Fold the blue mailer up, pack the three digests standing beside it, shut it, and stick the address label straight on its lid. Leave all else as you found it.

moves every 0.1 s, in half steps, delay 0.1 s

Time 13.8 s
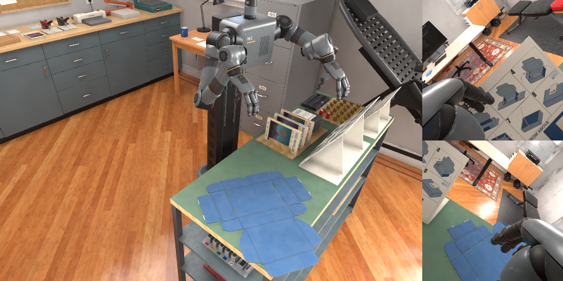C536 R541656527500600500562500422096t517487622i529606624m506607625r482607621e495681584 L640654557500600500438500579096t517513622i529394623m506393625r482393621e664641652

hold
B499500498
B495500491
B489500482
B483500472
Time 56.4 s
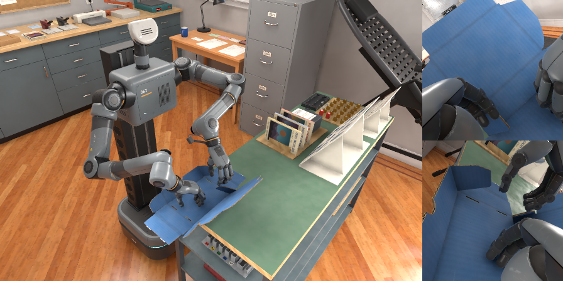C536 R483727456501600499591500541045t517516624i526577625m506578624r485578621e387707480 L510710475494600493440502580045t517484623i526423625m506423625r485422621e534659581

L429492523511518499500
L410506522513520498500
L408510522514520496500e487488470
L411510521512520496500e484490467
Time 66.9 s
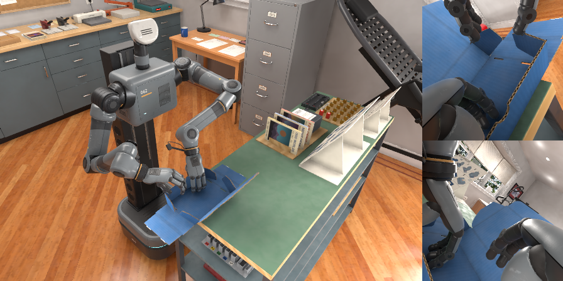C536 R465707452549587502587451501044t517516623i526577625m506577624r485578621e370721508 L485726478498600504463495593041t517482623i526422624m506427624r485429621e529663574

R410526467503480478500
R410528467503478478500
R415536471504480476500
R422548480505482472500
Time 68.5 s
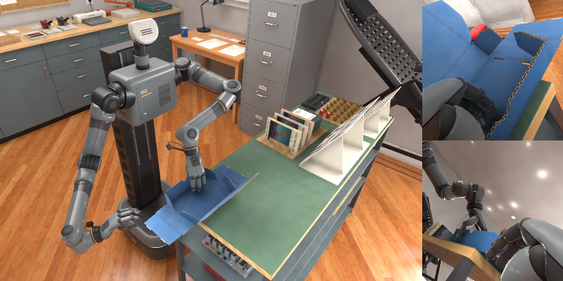C536 R428745447584540536537408516045t517516623i526577625m506577624r485578621e368718503 L485726478497600504463495593041t517482623i526422624m506427624r485429621e529664574

R503504497
R504504495
hold
hold
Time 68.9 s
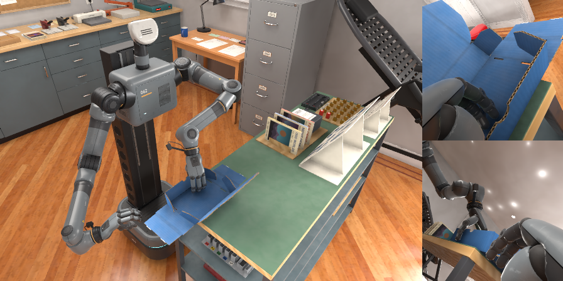C536 R428745446584540536537409516045t517516623i526577625m506577624r485578621e369718502 L485726478498600504463495593041t517482623i526422624m506427624r485429621e529664574

hold
R501462496497504508500
R505420497495510515500
R518406498492512523500
R536408493490514530500
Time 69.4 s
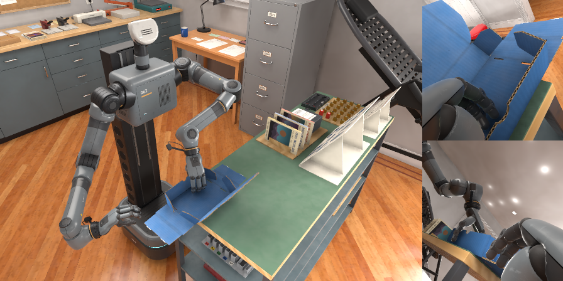C536 R429734446582548530545412516045t517516623i526577625m506577624r485578621e362718509 L485726478498600504463495593041t517482623i526422624m506427624r485429621e529664574

R551414488490516537500
R558420486488516540500
R566432480489514545500
R575444471490514547500
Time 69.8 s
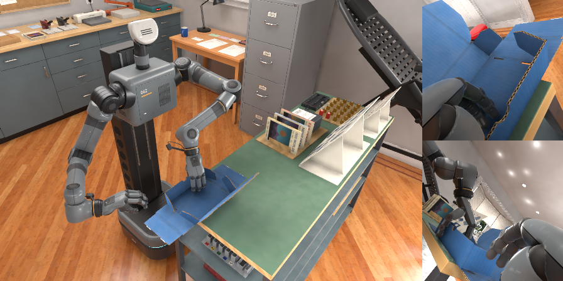C536 R439717444567572517570431517045t517516623i526577625m506577624r485578621e355712505 L485726478498600504463495593041t517482623i526422624m506427624r485429621e529664574

R584456463490512549500
R589466460491512552500
R591472461491512552500
R590478465490510547500
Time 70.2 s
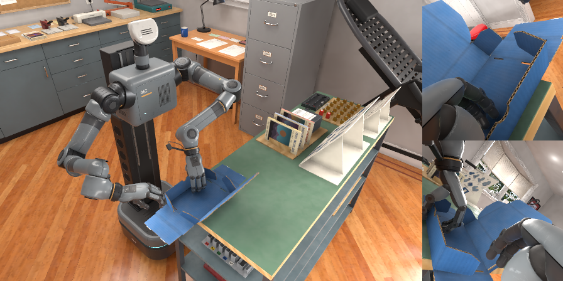C536 R453709438541591508590459514045t517516623i526577625m506577624r485578621e357703489 L485726478498600504463495593041t517482623i526422624m506427624r485429621e529663574

R595490475494508538500
R591502486495504528500
R559504493497502516500
hold
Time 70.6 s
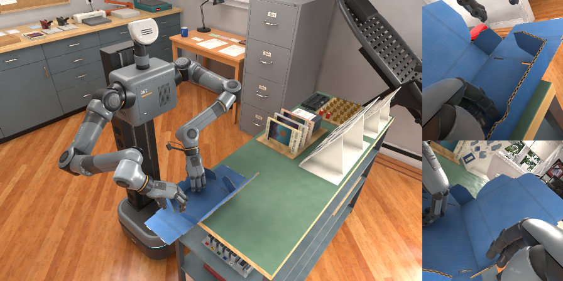C536 R473706433511599502599488512045t517516623i526577625m506577624r485578621e374690470 L485726478497600504463495593041t517482623i526422624m506427624r485429621e529663574

R504504495
hold
R501506496
R499518497
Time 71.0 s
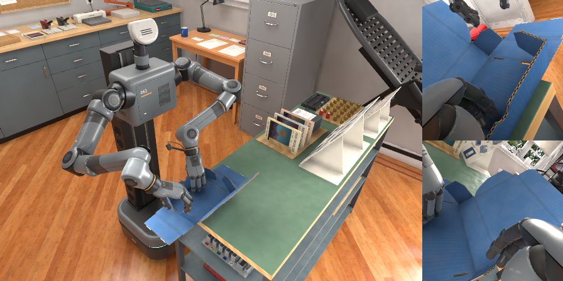C536 R474706433511599501599489511045t517516623i526577625m506577624r485578621e374690470 L485726478498600504463495593041t517482623i526422624m506427624r485429621e529663574

R496528501
R491530503
R489526509
R485524512
